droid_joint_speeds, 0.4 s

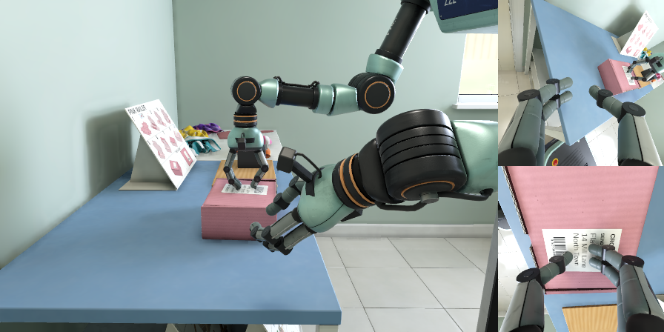R joints 16 4 80 4 -97 10, 508 -265 96, 0 0 -100, 98 -19 0, 23, tips 0 -21 145, 12 19 146, -12 19 146. L joints -2 16 94 67 -61 61, 524 166 169, 49 -69 -53, -45 -72 52, 24, tips 0 21 145, 12 -20 147, -12 -20 146. Torso joints 852. Base. Camera 617 656 373, -12 -96 -24, -99 13 0

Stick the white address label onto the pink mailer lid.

[0.01, 0.01, -0.04, 0.01, 0.02, 0.00, 0.55, 0.000, -0.044, 0.003, 0.000, 0.057, 0.001, 0.000, 0.055, 0.001, 0.01, -0.01, -0.01, -0.01, 0.00, 0.00, 0.82, 0.000, 0.000, 0.000, 0.000, 0.000, 0.000, 0.000, 0.000, 0.000, 0.000, 0.000, 0.000, 0.000]
